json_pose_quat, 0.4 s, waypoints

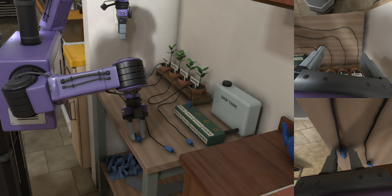R 418 -28 18, 9 -41 -91, 98 22 0, 32. L 392 437 314, 0 0 -100, 0 100 0, 94. Base. Camera 271 -1017 696, 16 88 -45, 99 -16 4
{"right": {"position": [0.418, -0.028, 0.018], "rotation": [0.168, 0.611, 0.761, -0.137], "gripper": 0.032}, "left": {"position": [0.392, 0.437, 0.314], "rotation": [0.000, 0.000, 1.000, 0.000], "gripper": 0.094}, "base": [0.000, 0.000, 0.000]}

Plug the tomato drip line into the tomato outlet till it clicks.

{"right": {"position": [0.418, -0.027, 0.018], "rotation": [0.168, 0.611, 0.761, -0.136], "gripper": 0.000}}
